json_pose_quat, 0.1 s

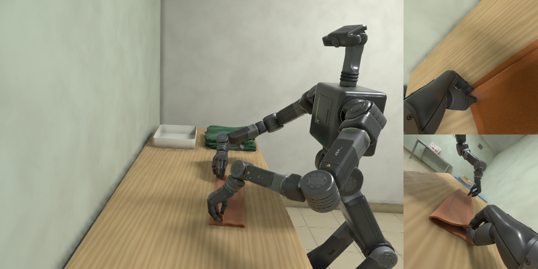R 452 -197 28, 4 46 -89, 7 88 46, 0, tips 16 48 121, 16 60 125, 4 56 124, -12 53 122, -28 55 109. L 477 181 28, -14 1 -99, -99 6 14, 0, tips 15 -40 125, 21 -52 126, 6 -49 126, -13 -47 121, -28 -49 109. Base. Camera 535 1233 678, 2 -96 -29, -100 -4 5
{"right": {"position": [0.452, -0.197, 0.028], "rotation": [0.010, 0.039, 0.970, 0.239], "gripper": 0.000, "thumb": [0.016, 0.048, 0.121], "index": [0.016, 0.060, 0.125], "middle": [0.004, 0.056, 0.124], "ring": [-0.012, 0.053, 0.122], "little": [-0.028, 0.055, 0.109]}, "left": {"position": [0.477, 0.181, 0.028], "rotation": [0.049, 0.683, -0.727, -0.053], "gripper": 0.000, "thumb": [0.015, -0.040, 0.125], "index": [0.021, -0.052, 0.126], "middle": [0.006, -0.049, 0.126], "ring": [-0.013, -0.047, 0.121], "little": [-0.028, -0.049, 0.109]}, "base": [0.000, 0.000, 0.000]}

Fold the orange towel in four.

{"right": {"position": [0.457, -0.197, 0.025], "rotation": [0.010, 0.040, 0.970, 0.238], "thumb": [0.020, 0.074, 0.105], "index": [0.019, 0.038, 0.116], "middle": [0.004, 0.049, 0.120]}, "left": {"position": [0.483, 0.181, 0.024], "rotation": [0.053, 0.683, -0.726, -0.056], "thumb": [0.021, -0.080, 0.101], "index": [0.019, -0.028, 0.114], "middle": [0.005, -0.036, 0.118]}}
